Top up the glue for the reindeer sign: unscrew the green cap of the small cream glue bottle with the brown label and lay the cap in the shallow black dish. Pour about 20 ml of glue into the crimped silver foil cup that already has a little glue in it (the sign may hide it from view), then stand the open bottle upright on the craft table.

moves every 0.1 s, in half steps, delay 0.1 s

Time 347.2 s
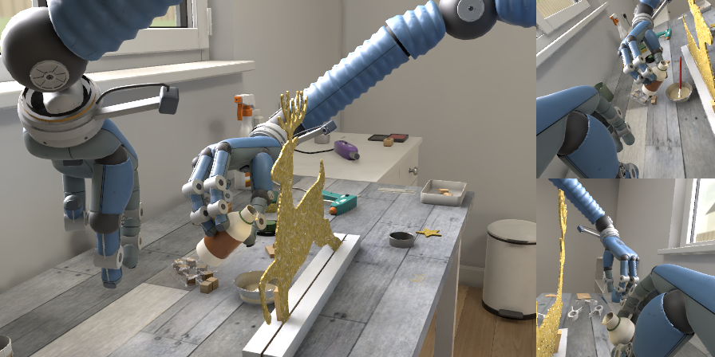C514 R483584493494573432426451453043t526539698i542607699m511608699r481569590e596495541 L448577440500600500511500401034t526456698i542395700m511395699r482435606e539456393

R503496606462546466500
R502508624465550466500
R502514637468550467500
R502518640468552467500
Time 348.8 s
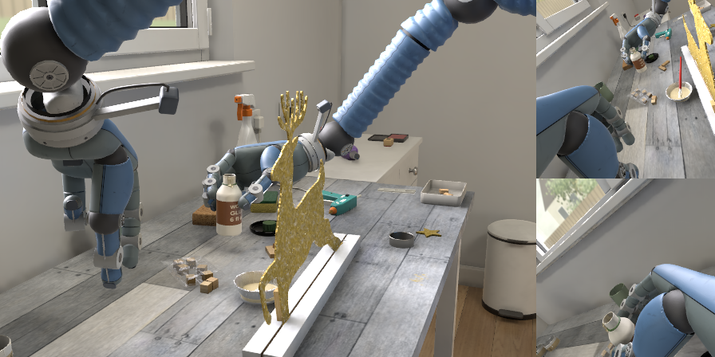C514 R479587547463540416409500541043t526539698i542607699m511608699r481569590e607487570 L448577440500600500511500401034t526456698i542395700m511395699r482435606e538456393

hold
hold
hold
hold
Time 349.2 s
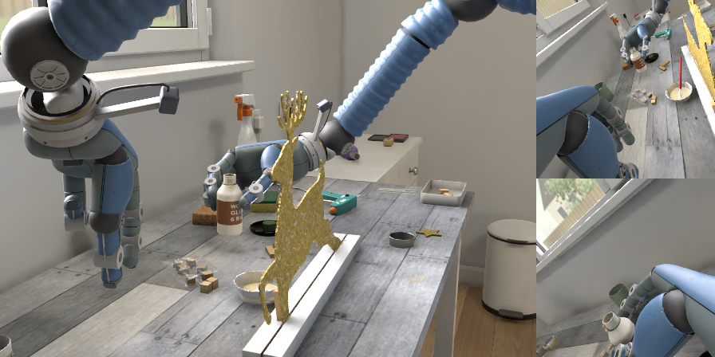C514 R479587548462540417409500541043t526539698i542607699m511608699r481569590e607486570 L448577440500600500511500401034t526456698i542395700m511395699r482435606e538456393

hold
hold
hold
R503514500499500498500
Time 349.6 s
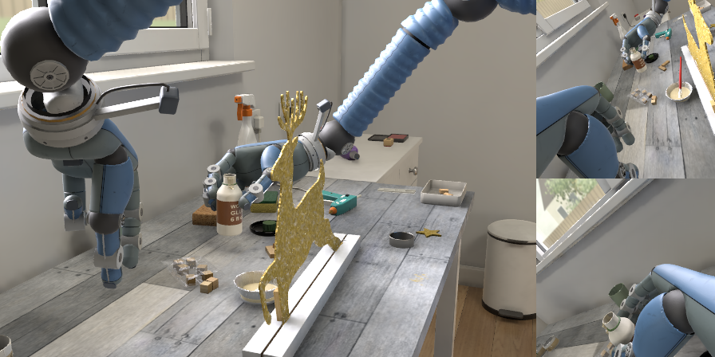C514 R479587548463540417409500541043t526539698i542607699m511608699r481569590e607486570 L448577440500600500511500401034t526456698i542395700m511395699r482435606e538456393

R503530500
R503542500497502497500
R503542500
R503530500
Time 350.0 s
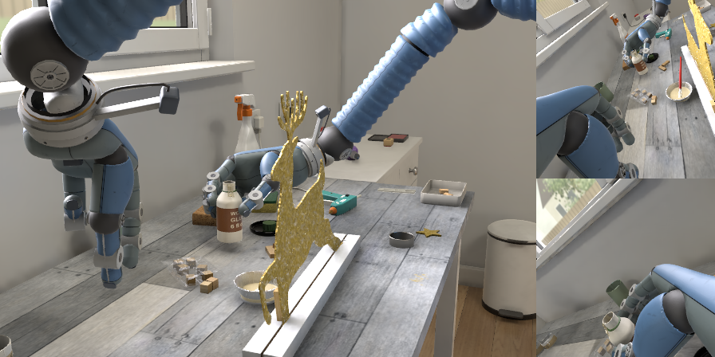C514 R479592548463540416409502541043t526539698i542607699m511608699r481569590e607490569 L448577440500600500511500401034t526456698i542395700m511395699r482435606e538456393

R503520500502502499500
R504510499
hold
R506500501
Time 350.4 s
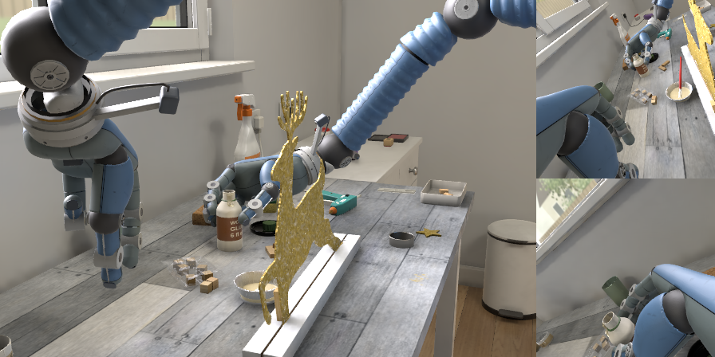C514 R479596548463541416409503542043t526539698i542607699m511608699r481569590e607495568 L448577440500600500511500401034t526456698i542395700m511395699r482435606e539456393

hold
hold
hold
Rt503530492i498485496m499487496
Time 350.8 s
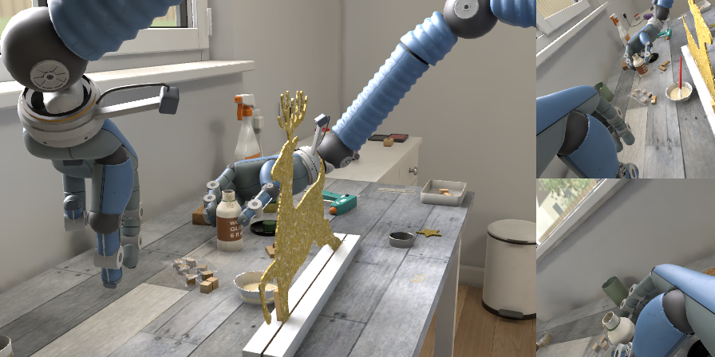C514 R479596548463541417409502542043t526539698i543607699m511608699r481569590e607495568 L448577440500600500511500401034t526456698i542395700m511395699r482435606e538456393

Rt500507499i499496499m500497499
Rt500499500i500501500m500501500
Rt500498500i500502500m500502500
Rt500497500i500503500m500503500
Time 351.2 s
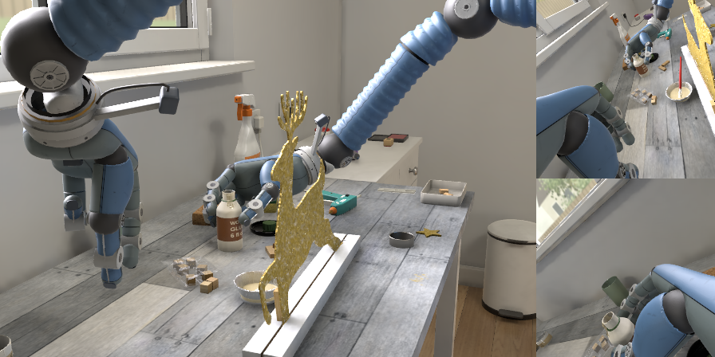C514 R479596548463541417409503542047t527536698i542609700m511610699r481569590e607495568 L448577440500600500511500401034t526456698i542395700m511395699r482435606e538456393

Rt499496500i500505500m500505500r500499502
Rt500488499i500514500m500514500r500498508
Rt500482499i500520500m500521500r500498508
Rt500486500i499516500m500515501r500499509
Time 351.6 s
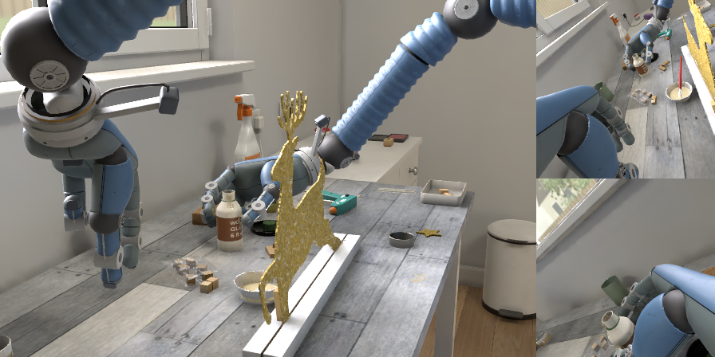C514 R479596548463541417409503542066t526528698i543620700m511621699r482567596e607495568 L448577440500600500511500401034t526456698i542395700m511395699r482435606e538456393

Rt500493500r500498508
Rm500501500r500498507
hold
hold
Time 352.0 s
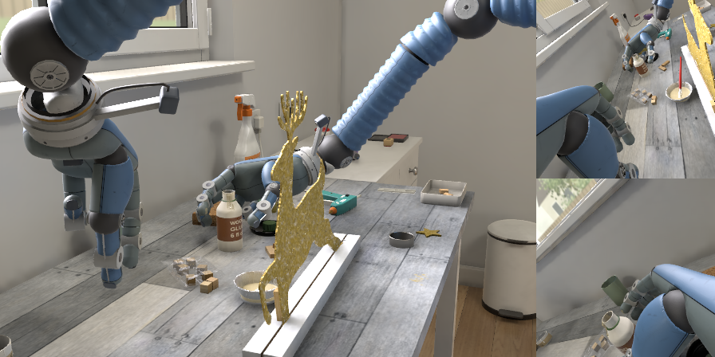C514 R479596548463541417409503542088t526517698i542631700m511632700r482564605e607495568 L448577440500600500511500401034t526456698i542395700m511395699r482435606e538456393

hold
hold
R504494502
R506492508
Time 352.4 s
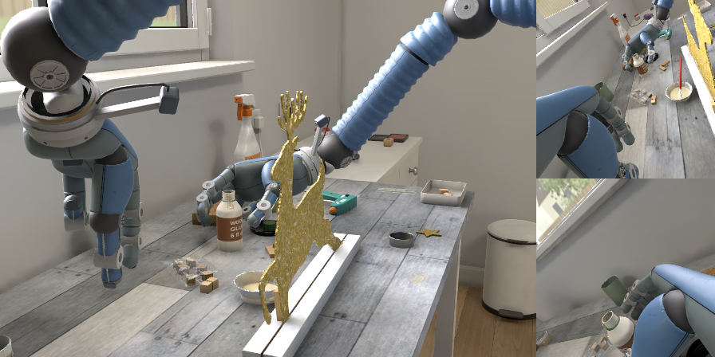C514 R479596548463541417409503542089t526517698i542631700m511632699r482564606e607495568 L448577440500600500511500401034t526456698i542395700m511395699r482435606e538456393

R515482522
R523472538
R532460556
R537450568
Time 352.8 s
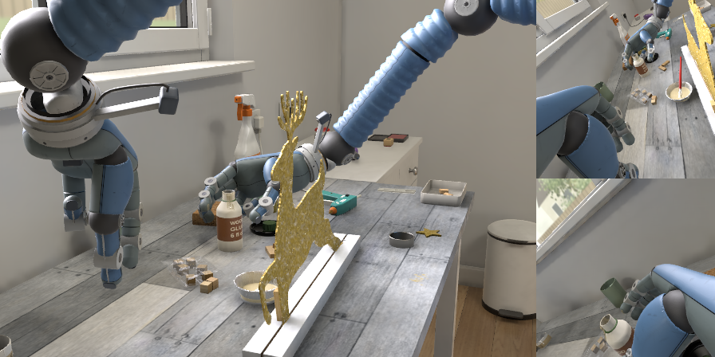C514 R480595550463541417409502542089t526517698i542631700m511632699r482564606e607493569 L448577440500600500511500401034t526456698i542395700m511395699r482435606e538456393

R540440578
R541426580
R540414575
R537404568
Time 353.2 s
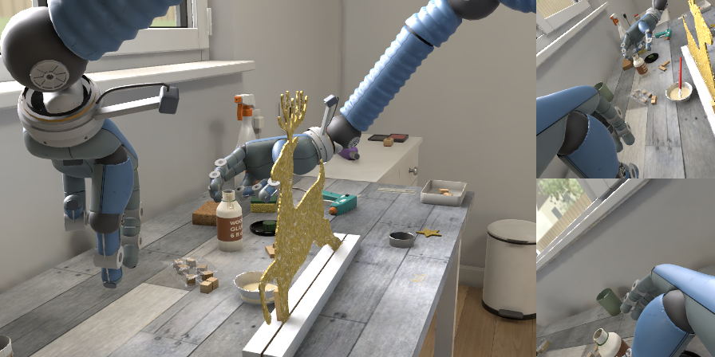C514 R485585563462541417410502543089t526517698i542631700m511632699r482564606e610485575 L448577440500600500511500401034t526456698i542395700m511395699r482435606e538456393

R531404557e520452525
R526412548
R521422539
R518438532
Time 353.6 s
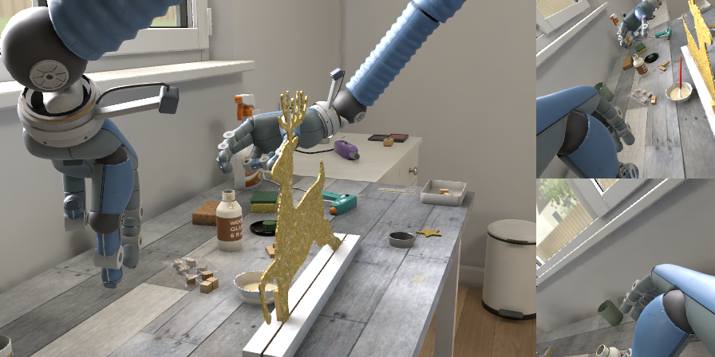C514 R489572572462541417410502543089t526517698i542631700m511632699r482564606e614473580 L448577440500600500511500401034t526456698i542395700m511395699r482435606e538456392

R512458518 L504496499
R508476509
hold
hold
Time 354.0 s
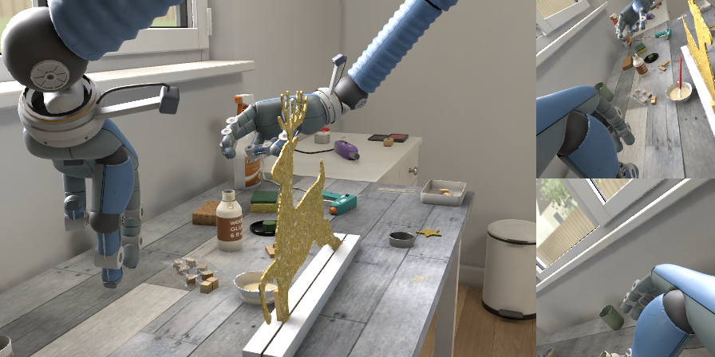C514 R491566575463541417409503542089t526517698i542631700m511632699r482564606e616467581 L448577440500600500511500401034t526456698i542395700m511395699r482435606e538456393

R504496499498500501500
hold
hold
hold
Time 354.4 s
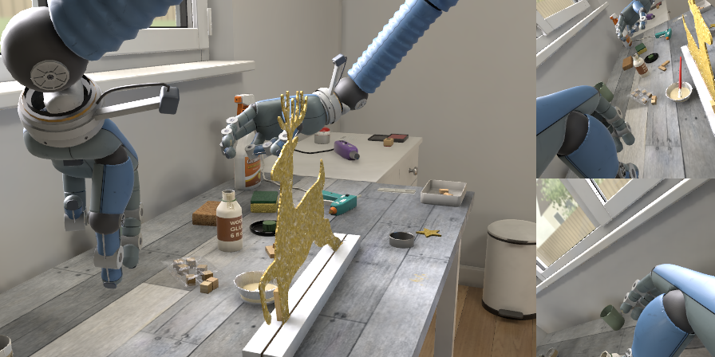C514 R491565575463541417409503542089t526517698i542631700m511632699r482564606e616467582 L448577440500600500511500401034t526456698i542395700m511395699r482435606e538456392

hold
hold
hold
hold
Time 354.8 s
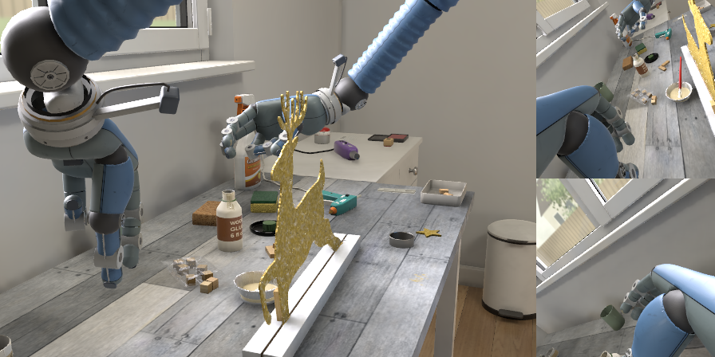C514 R491565575463541417409503542089t526517698i542631700m511632699r482564606e616467582 L448577440500600500511500401034t526456698i542395700m511395699r482435606e538456392

hold
hold
hold
hold
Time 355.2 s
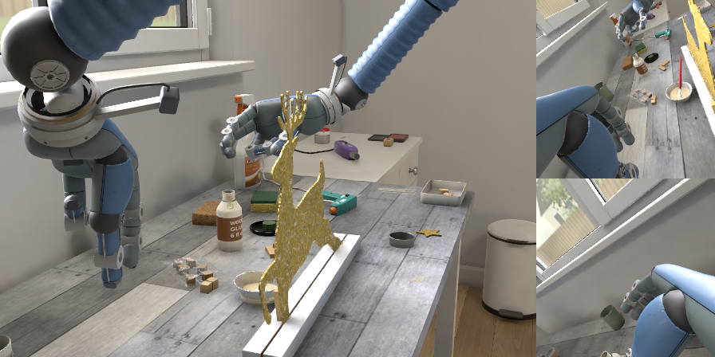C514 R491565575463541417409503542089t526517698i542631700m511632699r482564606e616467582 L448577440500600500511500401034t526456698i542395700m511395699r482435606e538456392

hold
R503496500
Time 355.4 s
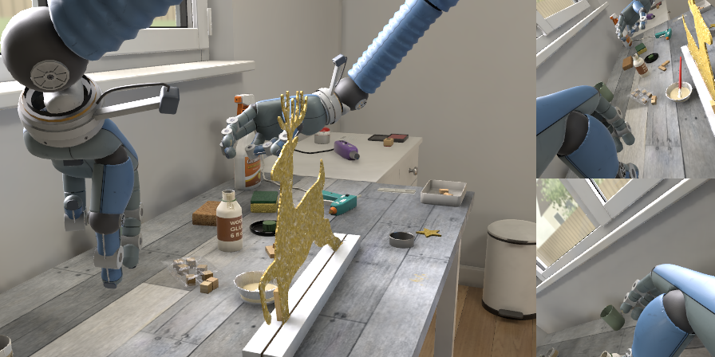C514 R491565575463541417409503542089t526517698i542631700m511632699r482564606e616467582 L448577439500600500511500401034t526456698i542395700m511395699r482435606e538456392

done
